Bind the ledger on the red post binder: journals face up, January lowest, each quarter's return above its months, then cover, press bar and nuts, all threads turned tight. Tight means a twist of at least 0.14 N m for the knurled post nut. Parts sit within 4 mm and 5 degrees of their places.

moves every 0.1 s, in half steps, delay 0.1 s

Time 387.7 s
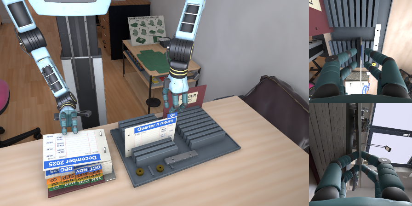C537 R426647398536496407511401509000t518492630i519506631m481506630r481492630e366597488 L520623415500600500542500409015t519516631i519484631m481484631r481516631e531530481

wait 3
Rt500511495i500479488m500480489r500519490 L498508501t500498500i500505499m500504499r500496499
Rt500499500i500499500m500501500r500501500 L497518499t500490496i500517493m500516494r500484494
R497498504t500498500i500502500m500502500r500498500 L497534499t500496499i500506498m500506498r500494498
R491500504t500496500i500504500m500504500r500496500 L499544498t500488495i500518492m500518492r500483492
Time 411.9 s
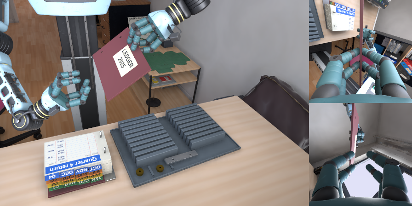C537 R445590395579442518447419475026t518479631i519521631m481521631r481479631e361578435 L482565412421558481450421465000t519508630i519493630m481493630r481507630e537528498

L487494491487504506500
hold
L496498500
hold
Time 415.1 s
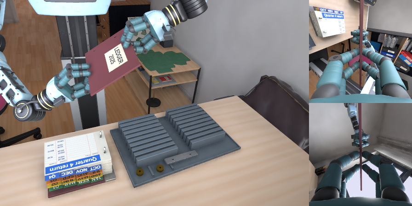C537 R451583397582446521451416476001t519492631i519509631m481509631r481492631e356577432 L478563409417552479453415476000t519508630i519493630m481493630r481507630e536529496

Rt500526484i500463473m500463472r500535473
Rr500534474
hold
Lt500489495i500520489m500519490r500481490
L499498503t500499500i500499500m500501500r500501500
L502496504t500502500i500498500m500498500r500502500
L504494505t500504500i500496500m500496500r500504500
L519484507t500504499i500497499m500496499r500504499
L539470512502500499500
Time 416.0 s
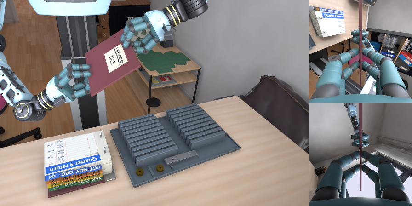C537 R451583397582446521451416476000t519493630i519508631m481508631r481493630e357577432 L479563409417552479453415476004t519510630i519490631m481490631r481510631e536529496

R496498502498502501500 L547456515509494496500t500501500r500502500
R495498503498504501500 L539444512523488489500
R486500504500514504500 L515442504541474479500t500501501i500498501m500499501r500501501
R473506504501530511500 L481448489561460469500t500502501i500497501m500498501r500502501
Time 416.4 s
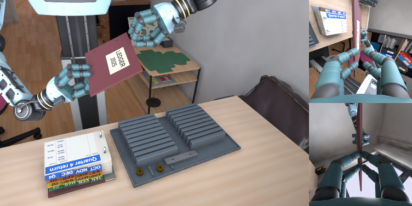C537 R451583397582447520452416477000t519494630i519508631m481508631r481493630e356577432 L486557411419555479452417471008t519513630i519488630m481487630r481513630e537527499

R455522504500550518500 L449474476573444459500t500503501i500497501m500497501e475438434
R438546505499570527500 L418512463577432452500e459432404
R428576507499584531500 L401554454574420447500i500498500r500501500e441428389
R425608509499592536500i500463472r500533475 L394594449567414446500r500501500
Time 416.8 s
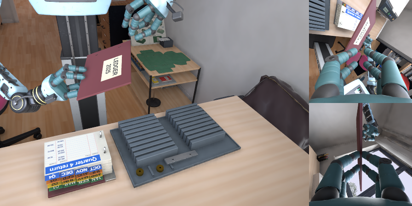C537 R446586396589454499455412488000t519494630i519508631m481508631r481493630e340580439 L481553407437576485451446431013t519515631i519485631m481485631r481515631e534518490

R426638511500594538500 L393634447559408443500i500499500
R425662509498596538500e512566671 L391670448550404441500
R426670508500598538500e558560674 L391706448540404439500
R426666508501600539500 L391734448529406440500
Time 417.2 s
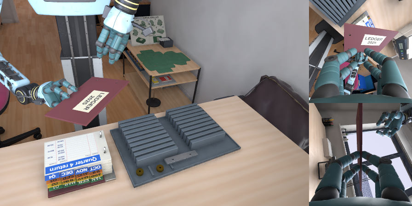C537 R434607396584472454472404508000t519494630i519508631m481508631r481493630e331591463 L464573399470595495484489402015t519516631i519484631m481484631r481516631e519510468

R429646509502594537500 L397734451519418447500
R439620511503582534500 L408712460509438458500
R455586512503564525500 L429660472502460472500
R475554512503542516500 L454602486498478486500
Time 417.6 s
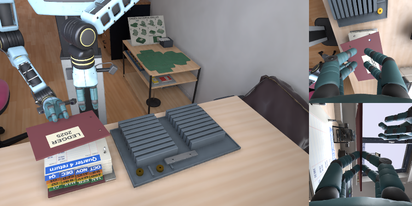C537 R422631395554485417499401517000t519494630i519508631m481508631r481493630e346597486 L449610390502600504530503405015t519516631i519484631m481484631r481516631e487523446

R489526510502524508500 L476554496
L489526501
R501502502
hold
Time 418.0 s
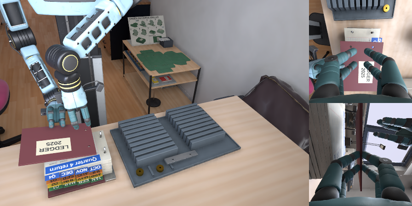C537 R418638396539490408509402515000t519494630i519508631m481508631r481493630e355597492 L443623388508600504539500408015t519516631i519484631m481484631r481516631e475533443

hold
hold
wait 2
Rt500524485i500462471r500532476
R501498502 L502498504
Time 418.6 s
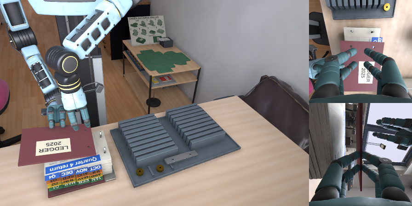C537 R418638396538490408509401514000t519494630i519508631m481508631r481493630e355597492 L443623387508600503539500408015t519516631i519484631m481484631r481516631e475533443

R503498501 L504500505
hold
hold
hold
hold
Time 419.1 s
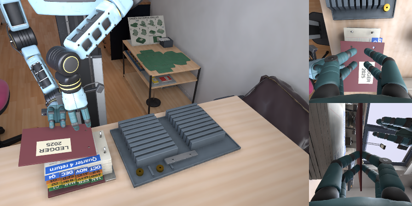C537 R418638396538490408509401515000t519494630i519508631m481508631r481493630e356597491 L443623388508600503539500408015t519516631i519484631m481484631r481516631e476533444

L499498503
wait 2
R506500504
R512502507
R527504514497500499500
R538506520495500498500
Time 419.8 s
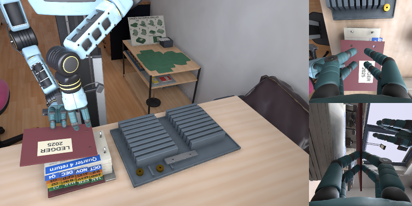C537 R419638396538490408509401515000t519494630i519508631m481508631r481493630e356597491 L443623388508600503539500408015t519516631i519484631m481484631r481516631e476533443

R548510522495498498500
R548508522
R540508519497498499500
R529506515497498499500
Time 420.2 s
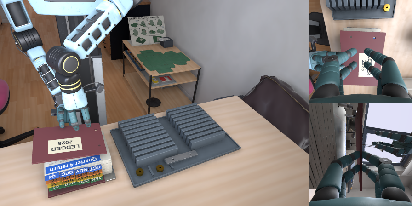C537 R426640400539488409508402517000t519494630i519508631m481508631r481493630e362597489 L443623388508600503539500408015t519516631i519484631m481484631r481516631e476533443

R518510509
R507514506
R504522503i500462469m500463472r500532477
R501524502
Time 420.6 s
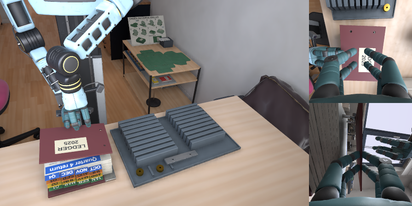C537 R429642401539487409508402518000t519494630i519508631m481508631r481493630e365597487 L443623388508600503539500408015t519516631i519484631m481484631r481516631e476533443

R501522502
hold
R499506503
hold
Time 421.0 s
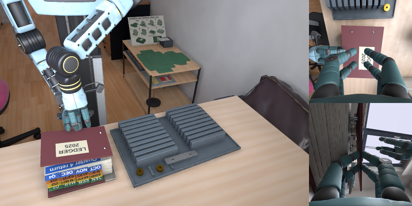C537 R430646401539487409508402518000t519494630i519508631m481508631r481493630e368596484 L443623388508600503539500408015t519516631i519484631m481484631r481516631e476533443

hold
hold
Rt500518490i500469479m500471481r500525485 L518492505500508500500t500507500i500494500m500493500r500506500
Rt500507497i500488495m500489495r500509496 L543484506501520502500t500518500i500482500m500482500r500518500
R497498504t500499500i500501500m500501500r500499500 L586472508502542504500t500529500i500471500m500471500r500529500
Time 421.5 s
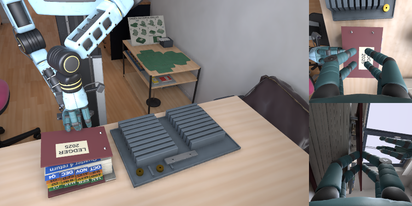C537 R429646401539487409508402518000t519493630i519508631m481508631r481493630e368596483 L444623388508600503537500407021t519519631i519482631m481482631r481518631e476533444

R491498504t500497500i500503500m500503500r500497500 L625460512504560505500t500536500i500463500m500463500r500537500
R472498511t500495500i500504499m500505499r500495500 L660448515504578505500t500531500i500467500m500467500r500533500
R453498518t500492501i500505499m500507500r500494500 L680440516503588505500r500522499
R440498524i500505499m500506500r500495500 L690436518503594505500m500489499
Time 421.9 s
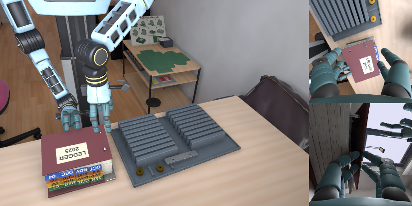C537 R427646401539487409508402518007t519490630i519513631m481512631r481487631e366597484 L465617389506600502503502400097t519558632i519444632m481444632r481555632e492527447

R440498528i500503500m500503500r500495500 L693436519503596505500
R446498541 L695436518503596505500
R453500555r500499500 L696438518503596505500
R452500576r500501500 L695438518502596504500
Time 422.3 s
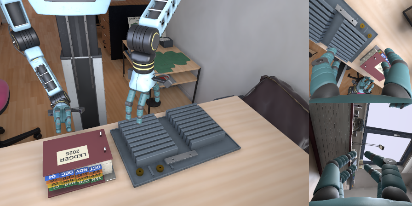C537 R418646407539487409508402518016t519484631i519516631m481516631r481482631e358597491 L497606392503600501451502413109t519563631i519437631m481438631r481562631e512522458

R448498591r500502500 L687440517500592504500
R441498601 L661448517499580503500
R440498606 L626458513498564501500
R440498606 L579472509498542501500
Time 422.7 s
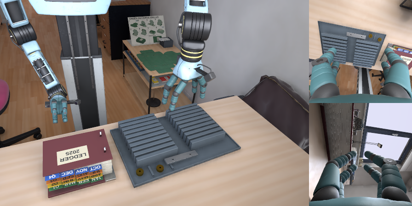C537 R410646421539487409508402517016t519484631i519517631m481516631r481484631e350595501 L527597394500600500416500446109t519563631i519437631m481438631r481562631e522523468

R442498603 L542484504499524498500
R450498590
R459500572
R472500549
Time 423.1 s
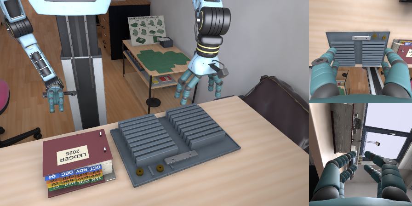C537 R401646437540487409508402517016t519484631i519517631m481516631r481484631e343590511 L535594395500600499409500459109t519563631i519437631m481438631r481562631e523523469

R484500527
hold
hold
hold
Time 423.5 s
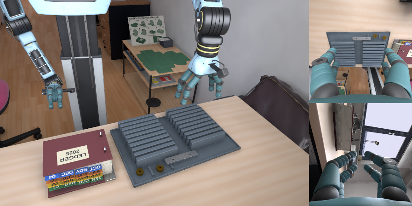C537 R398646442539487409508402518016t519484631i519517631m481516631r481484631e342589513 L535594395500600499409500459109t519563631i519437631m481438631r481562631e523523469

hold
hold
hold
R496500502 L494498501
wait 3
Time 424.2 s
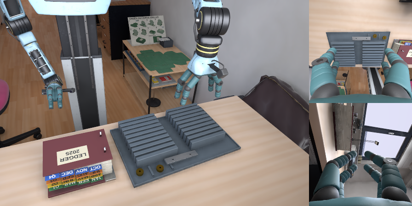C537 R398646442539487409508402518016t519484631i519517631m481516631r481484631e342589513 L534594394500600499409500459109t519563631i519437631m481438631r481562631e523523469

R498500501
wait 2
R498502501e495504494 L499500503
R498510501e495512494 L499506503e496504497
R498520501e496522495 L498518501e496514497
R496532502e499534498 L496530502e496530497
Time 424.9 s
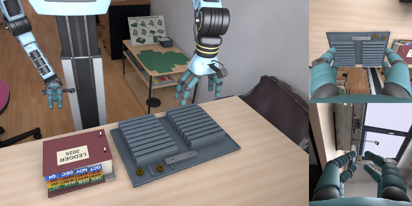C537 R398646442539487409508402518016t519484631i519517631m481516631r481484631e341589512 L534595395500600499409500459109t519563631i519437631m481438631r481562631e523523469

R498544501e502544499 L496542502e498544496
R498556501e505554496 L496554502e498554496
R498564501e507560492 L498562501e498558496
R498560501e505558496 L498560501e498558496
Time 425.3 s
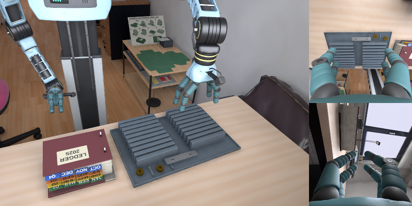C537 R398653442539487409508402518016t519484631i519517631m481516631r481484631e341596512 L534602395500600500409500459109t519563631i519437631m481438631r481562631e523529469

R498556501e502556499 L498556501e499556498
R498556501e502556499 L499556503e499556498
R498554501e500556500 L497552504e499556498
R498554501e500556500 L497552504e499556498
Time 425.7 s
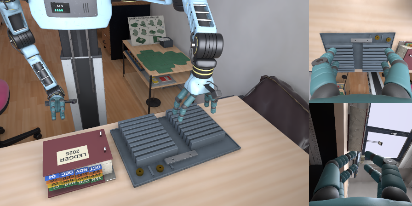C537 R398663442539487409508402518016t519484631i519517631m481516631r481484631e342605511 L534612394500600500409500459109t519563631i519437631m481438631r481562631e523539468

R498556501e502556499 L498552501e499558498
R498554501e500554500 L498552501e499556498
R498552501e500554500 L498550501e499554498
R498552501e500554500 L496552502e499554498
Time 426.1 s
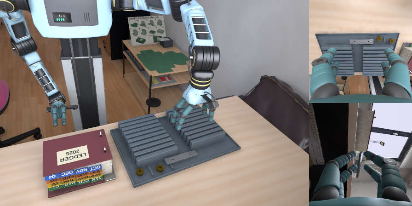C537 R398672442539486409508402518016t519484631i519517631m481516631r481484631e342614511 L534621394500600500409500459109t519563631i519437631m481438631r481562631e523548468

R499552503e500554500 L496550502e499554498
R499554503e500554500 L499552503e499554498
R498554501e500556500 L499552503e499556498
R498554501e500556500 L499554503e499556498
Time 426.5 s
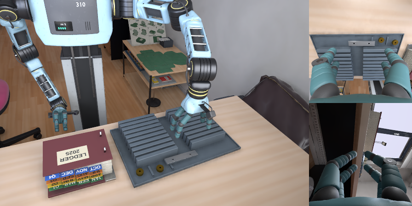C537 R398681442539487409508402518016t519484631i519517631m481516631r481484631e342623511 L534629394500600500409500459109t519563631i519437631m481438631r481562631e523556468

R498552501e500554500 L498552501e499556498
R498552501e500552500 L498550501e499554498
R498552501e500552500 L498550501e499552498
R498552501e500554500 L496550502e499554498
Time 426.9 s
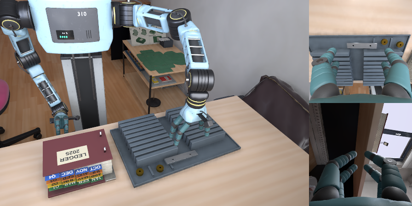C537 R398690442539487409508402518016t519484631i519517631m481516631r481484631e342632511 L534638394500600499409500459109t519563631i519437631m481438631r481562631e523565468

R498552501e500554500 L496552502e499554498
R498552501e498554501 L496550502e499554498
R498546501e495552504 L499544503e500552500
R498536501e493544508 L499534503e500544500
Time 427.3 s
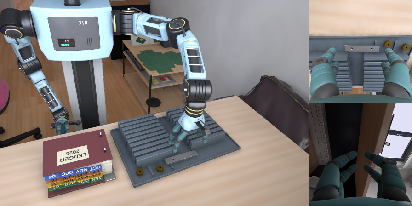C537 R398698442539487409508402518016t519484631i519517631m481516631r481484631e342640511 L534647394500600500409500459109t519563631i519437631m481438631r481562631e523574468

R498522501e494530505 L498520501e500530500
Re497516504
L498502501
hold
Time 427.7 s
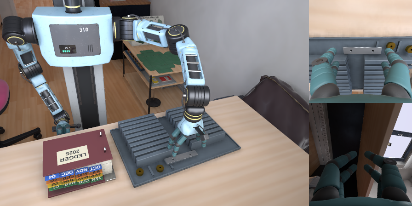C537 R398703442539487409508402518016t519484631i519517631m481516631r481484631e341646513 L534651394500600499409500459109t519563631i519437631m481438631r481562631e523580469

hold
hold
L496504497495498503500t500498501i500503501m500503501r500497501
L495508494488496503500t500490502i500515503m500515503r500484503
L495520494486496504500t500497501i500505502m500505502r500494502
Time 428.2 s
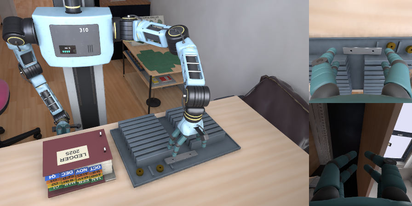C537 R398703442539487409508402518016t519484631i519517631m481516631r481484631e341646513 L534652394500600499409500459108t519562632i519438631m481438631r481562631e523580469

L496532497488498503500t500489502i500518503m500518503r500482503
L499546498t500501499i500500499m500500499r500500499
L497556499t500492501i500512501m500512501r500488501
L498552501t500503498i500495498m500495498r500505498
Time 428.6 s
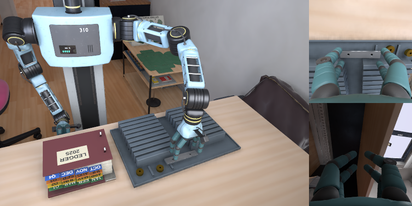C537 R398703442539487409508402518016t519484631i519517631m481516631r481484631e341646513 L534657393498600493410495458086t519553633i519451635m481451634r481548634e524582471

L498544501t500506498i500490497m500490497r500511497
L498532501
L498524501m500491498
L498516501
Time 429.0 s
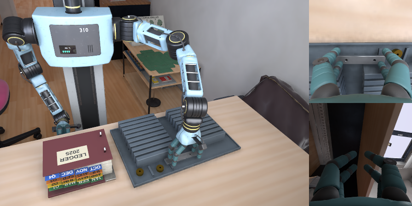C537 R398703442539487409508402518016t519484631i519517631m481516631r481484631e341646513 L534664393498600492410495458097t519558631i519444632m481445632r481555632e524586469

L498510501r500502500
L499508498
L500506496
L504506489r500501500
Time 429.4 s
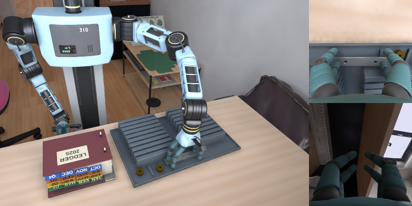C537 R398703442539486409508402518016t519484631i519517631m481516631r481484631e341646513 L534666393498600492410494458102t519560631i519441631m481441631r481559631e523587469

L507506486
L507506486
L506504488
L503500492r500498501
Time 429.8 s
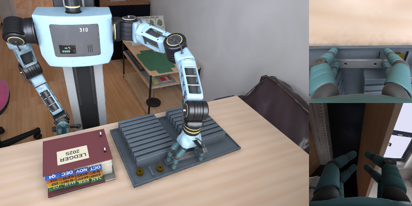C537 R398703442539487409508402518016t519484631i519517631m481516631r481484631e341646513 L534666391498600492410494458102t519560631i519441631m481439631r481562630e521588467

L500494496r500497501
L498490501m500502500
L496488506502500499500m500503500r500497501
R499500503 L493490514508500503500m500502500r500497501
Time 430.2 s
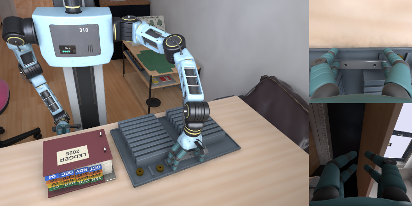C537 R398703442539487409508402518016t519484631i519517631m481516631r481484631e341646513 L535666390498600492410495458102t519560631i519441631m481439631r481561631e521588466

L488492521512500506500r500499500
L489496519m500499500
L493498512r500501500
L496498506503500501500
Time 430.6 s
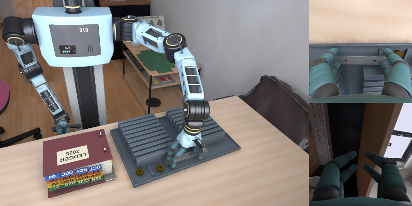C537 R398703442539487409508402518016t519484631i519517631m481516631r481484631e341646513 L534665393496600497410495457102t519560631i519441631m481441631r481558631e521588466

L497498504r500501500
hold
hold
hold
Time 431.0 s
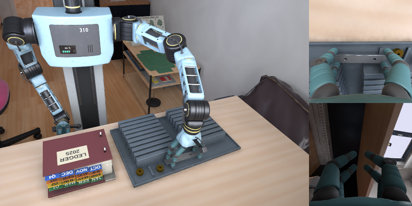C537 R398703442539487409508402518016t519484631i519517631m481516631r481484631e341646513 L533665393495600498410495457102t519560631i519441631m481440631r481560631e521588466

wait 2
L500502500494500496500
L500504500490500494500
L500504500488500494500
L500502500491500495500
hold
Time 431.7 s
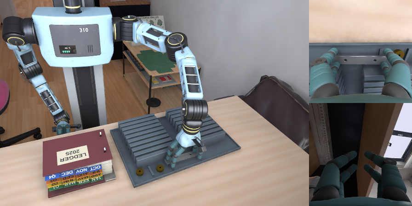C537 R398703442539487409508402518016t519484631i519517631m481516631r481484631e341646513 L534666393498600494410495457102t519560631i519441631m481440631r481560631e523587468

L497500499
hold
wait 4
L500500500
hold
